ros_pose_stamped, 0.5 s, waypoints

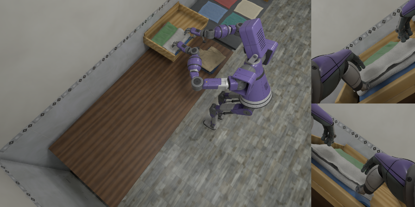R 692 -70 230, 55 12 -83, 81 18 56, 44, tips 15 17 124, 21 76 125, 4 76 125, -13 77 122. L 691 110 231, 56 -3 -83, -83 4 -56, 44, tips 15 -17 124, 21 -77 125, 4 -77 125, -13 -77 121. Base. Camera 141 1167 1583, 24 -33 -91, -79 -62 2
right_pose: {position: {x: 0.6916, y: -0.0701, z: 0.2297}, orientation: {x: 0.600, y: 0.745, z: 0.228, w: 0.184}}
right_gripper: {position: 0.0439}
right_thumb: {thumb_x: 0.0150, thumb_y: 0.0172, thumb_z: 0.1244}
right_index: {index_x: 0.0207, index_y: 0.0760, index_z: 0.1250}
right_middle: {middle_x: 0.0040, middle_y: 0.0764, middle_z: 0.1250}
right_ring: {ring_x: -0.0126, ring_y: 0.0770, ring_z: 0.1215}
left_pose: {position: {x: 0.6910, y: 0.1100, z: 0.2306}, orientation: {x: -0.661, y: 0.691, z: -0.213, w: 0.201}}
left_gripper: {position: 0.0444}
left_thumb: {thumb_x: 0.0148, thumb_y: -0.0172, thumb_z: 0.1243}
left_index: {index_x: 0.0209, index_y: -0.0765, index_z: 0.1252}
left_middle: {middle_x: 0.0042, middle_y: -0.0767, middle_z: 0.1254}
left_ring: {ring_x: -0.0127, ring_y: -0.0767, ring_z: 0.1214}
base: {forward: 0.0000, left: 0.0000, turn_left: 0.000}

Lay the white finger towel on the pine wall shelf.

right_pose: {position: {x: 0.6777, y: -0.0704, z: 0.2352}, orientation: {x: 0.601, y: 0.747, z: 0.220, w: 0.180}}
right_gripper: {position: 0.0442}
right_thumb: {thumb_x: 0.0148, thumb_y: 0.0166, thumb_z: 0.1245}
right_middle: {middle_x: 0.0040, middle_y: 0.0763, middle_z: 0.1249}
right_ring: {ring_x: -0.0127, ring_y: 0.0765, ring_z: 0.1216}
left_pose: {position: {x: 0.6770, y: 0.1100, z: 0.2352}, orientation: {x: -0.663, y: 0.694, z: -0.202, w: 0.195}}
left_gripper: {position: 0.0440}
left_thumb: {thumb_x: 0.0147, thumb_y: -0.0174, thumb_z: 0.1242}
left_index: {index_x: 0.0210, index_y: -0.0768, index_z: 0.1254}
left_middle: {middle_x: 0.0043, middle_y: -0.0773, middle_z: 0.1253}
left_ring: {ring_x: -0.0128, ring_y: -0.0769, ring_z: 0.1217}
base: {forward: 0.0000, left: 0.0001, turn_left: 0.000}
